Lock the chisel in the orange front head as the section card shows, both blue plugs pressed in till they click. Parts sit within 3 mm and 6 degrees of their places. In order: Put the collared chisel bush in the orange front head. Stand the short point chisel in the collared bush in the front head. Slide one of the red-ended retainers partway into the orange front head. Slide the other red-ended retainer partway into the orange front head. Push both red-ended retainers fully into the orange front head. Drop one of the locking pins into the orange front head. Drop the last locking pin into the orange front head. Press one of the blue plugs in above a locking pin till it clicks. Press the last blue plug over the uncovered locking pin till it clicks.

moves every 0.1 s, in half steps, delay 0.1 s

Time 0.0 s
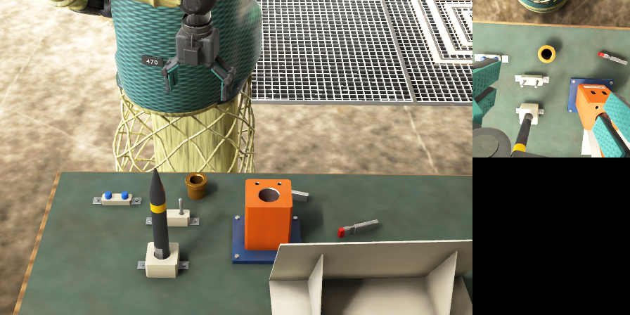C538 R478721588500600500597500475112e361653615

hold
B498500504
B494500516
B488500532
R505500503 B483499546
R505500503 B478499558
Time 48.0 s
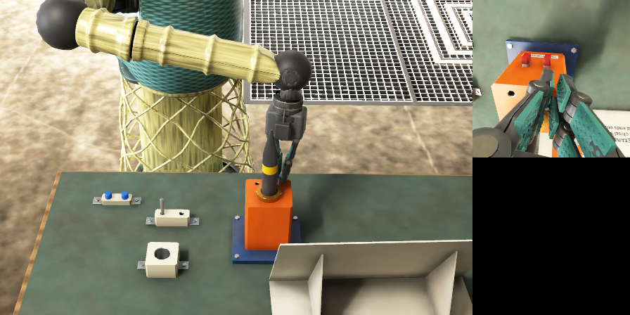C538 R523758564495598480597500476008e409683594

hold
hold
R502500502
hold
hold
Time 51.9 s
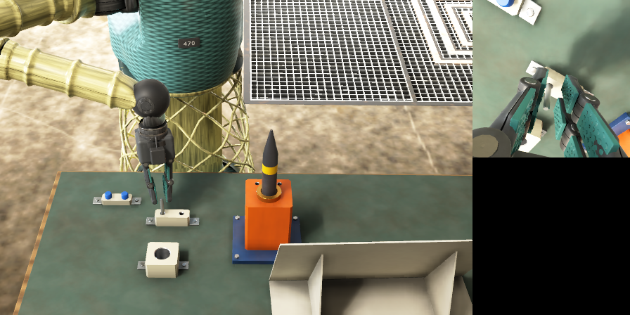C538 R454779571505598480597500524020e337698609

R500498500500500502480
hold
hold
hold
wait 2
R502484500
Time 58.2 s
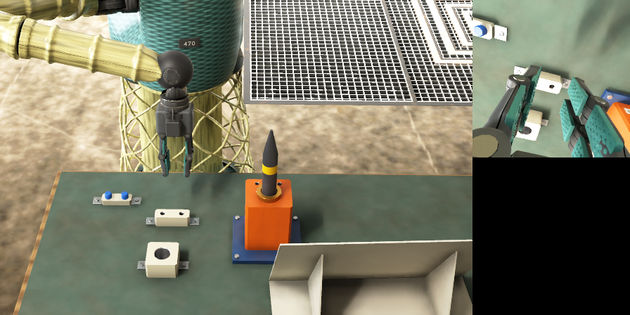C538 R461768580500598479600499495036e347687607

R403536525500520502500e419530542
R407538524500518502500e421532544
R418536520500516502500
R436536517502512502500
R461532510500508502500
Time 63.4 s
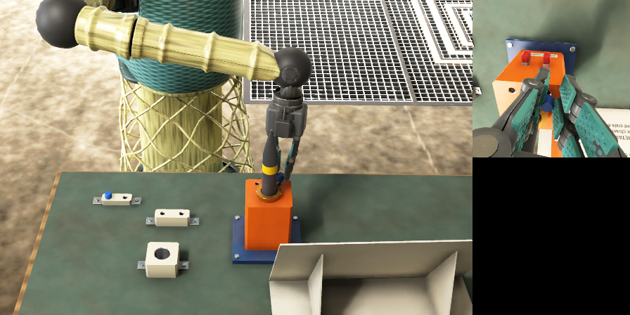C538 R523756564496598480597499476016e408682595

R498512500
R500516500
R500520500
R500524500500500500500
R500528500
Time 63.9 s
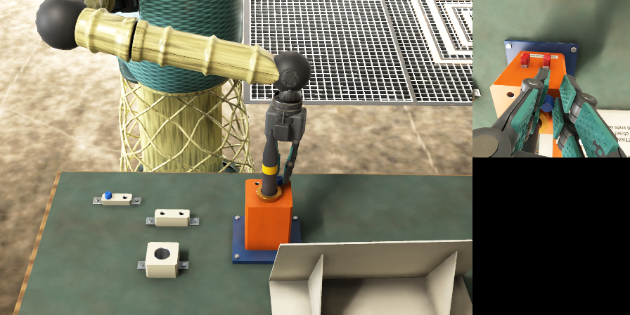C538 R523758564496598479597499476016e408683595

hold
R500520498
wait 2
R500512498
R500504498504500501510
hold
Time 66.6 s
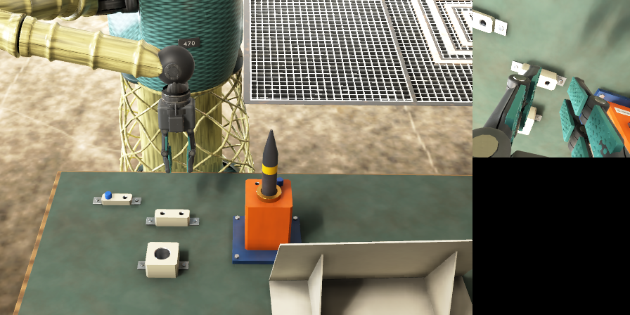C538 R462765580502598479600499505036e347687607

R394534519500486502500
R396532518500486502500
R396532518500486502500e399544568
R397534516500488500500
R411536515500490500500
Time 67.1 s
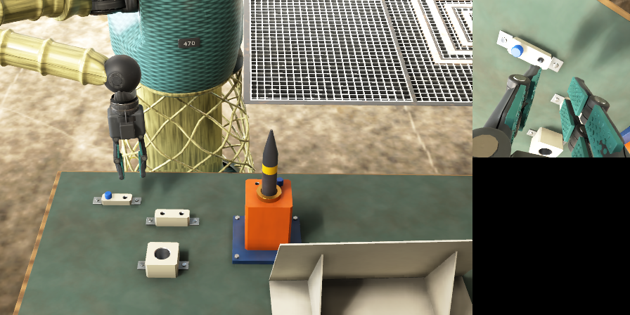C538 R433774585504598479598500519036e319697623

R429534514500490502500
R455530509
R476526505500496502500
R490516502
hold
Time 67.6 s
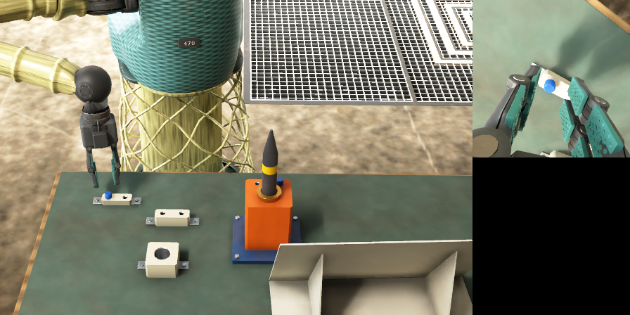C538 R419783588505598480597500525036e304706636

hold
hold
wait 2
R502498500
R504498499
hold
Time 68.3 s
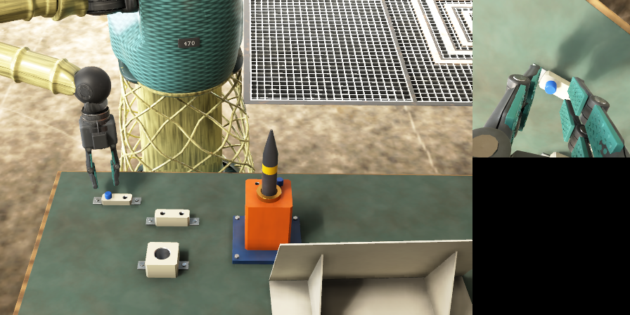C538 R419782588505598480597500525036e304705636

hold
hold
R500516502502500500491
R503532504
R502540502
R502538502
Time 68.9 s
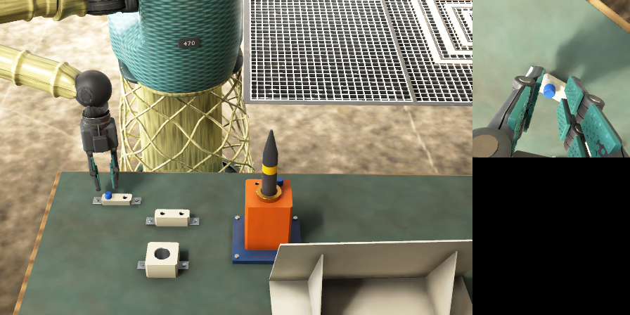C538 R420787588505598480597500525027e305707635

R500524502
hold
hold
R502498500500502500473
hold
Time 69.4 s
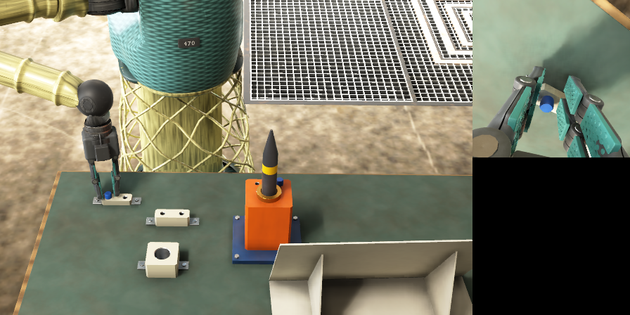C538 R419791588505598480597500525027e305708634

hold
R500500502
hold
hold
hold
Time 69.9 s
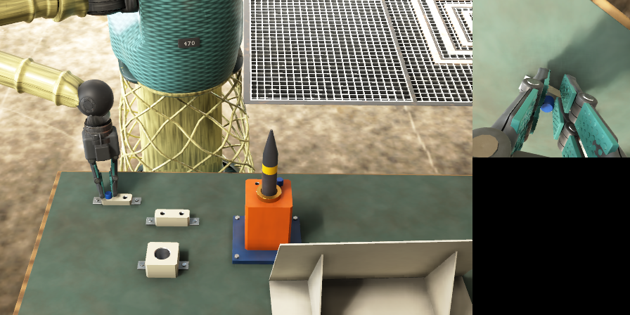C538 R420791588505598480597500524016e305708634

hold
R500484500e495502505
R504466499
R518454497
R537448491
R564448483
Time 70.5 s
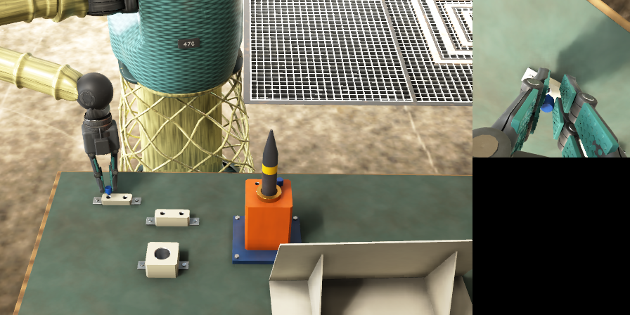C538 R421785588505598480597500524016e306706634

R585450477e569460438
R597454475e580466431
R599458475
R599460475
R597460475
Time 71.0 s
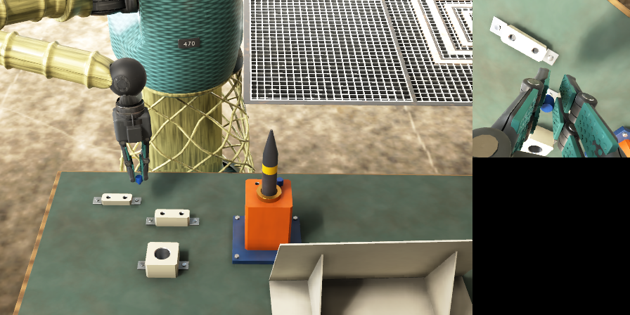C538 R445771581504598481597500524016e330694615

R597460475
R599460475e587474457
R599462473e590476460
R599464475e591478464
R599464475e592480468
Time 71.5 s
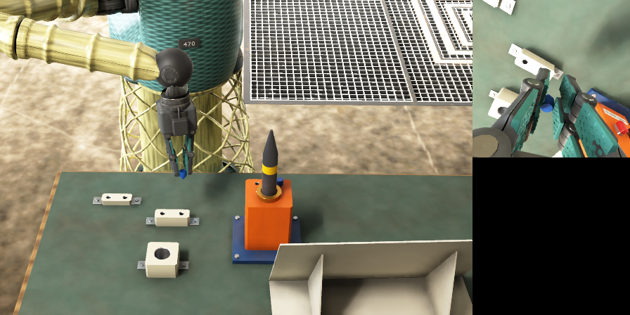C538 R469761574504598481597500524016e350687606

R601468474
R603474474
R599482477
R590492479498498498500
R574500484
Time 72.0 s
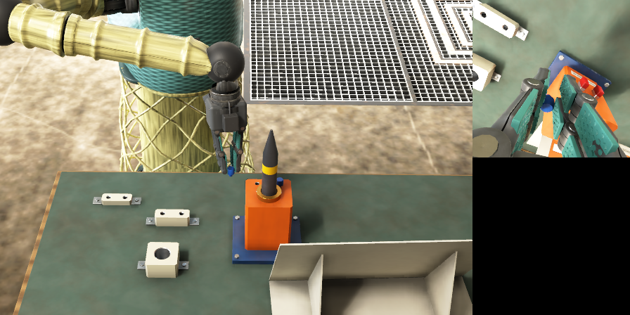C538 R499753567504598481597500524016e381682597

R549506488
R527510493
R512508498500500498500
hold
hold
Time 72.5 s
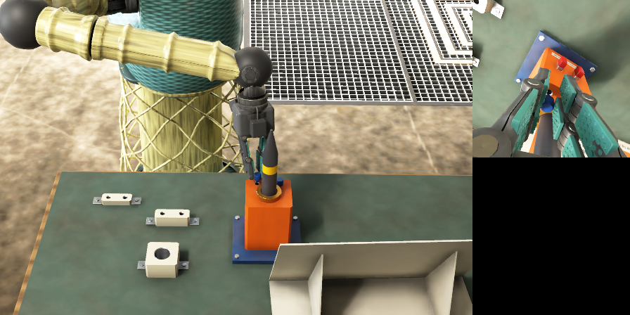C538 R509755564505598480597500525016e388683595

hold
hold
hold
R498500500
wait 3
R500502500
R500504500
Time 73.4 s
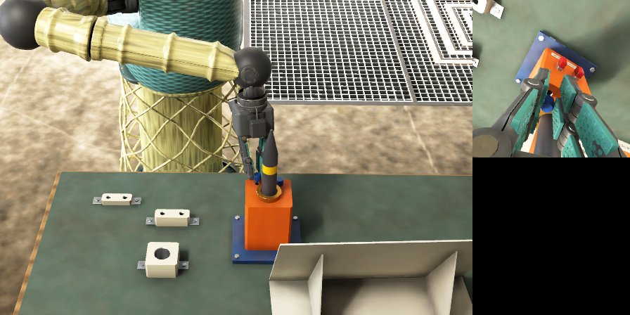C538 R508755564505598480597500525016e388683595

R500508502
R502512502
R502516500
R500518500
R500524500
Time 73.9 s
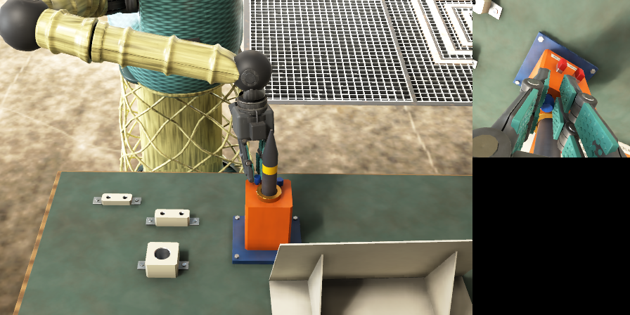C538 R508757564505598480597500525016e388684595

R500526500502500502500
R502524500e503520493
hold
hold
R500510500
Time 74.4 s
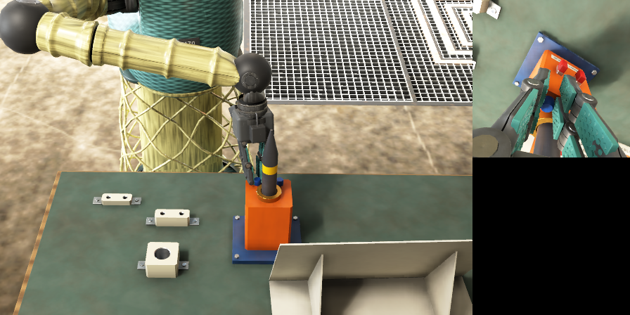C538 R508759564505598479597500524016e388685595

R500504500504500501510
hold
hold
R500502500
hold
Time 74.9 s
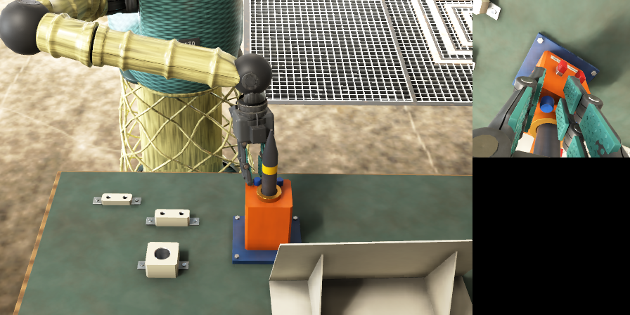C538 R509759564505598481597500525025e388686595

hold
R499490506
R497476515
R496456531
R497444547500500500540
R500440563500500500540
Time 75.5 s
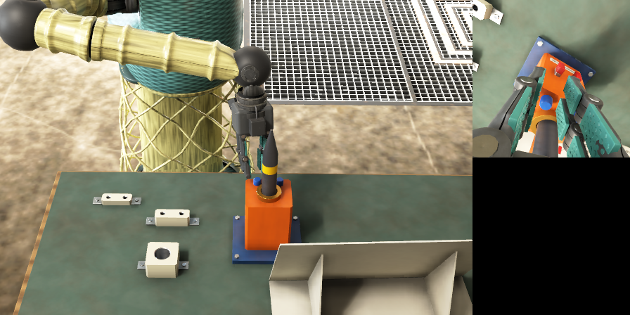C538 R508754568505598481597500524026e387683596

R504444573500500500540
R505452568500500500540
R503462556500500500525
R501474538
R501484524502500502500
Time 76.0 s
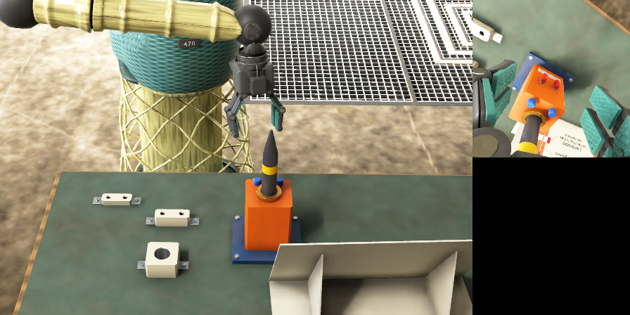C538 R509740585505598480597500525090e386673600

R500492512
hold
hold
hold
hold
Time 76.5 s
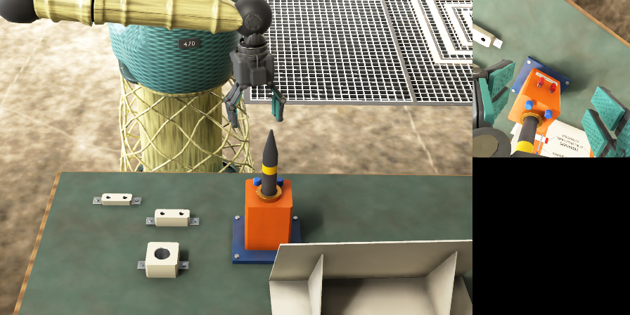C538 R509738588505598481597500524090e386671601

hold
hold
hold
hold
hold
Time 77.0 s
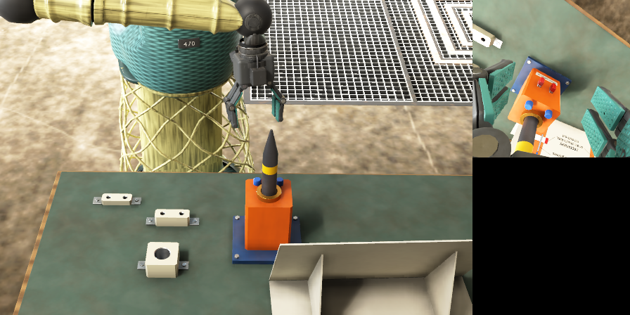C538 R509738588505598481597500524090e386671601

done
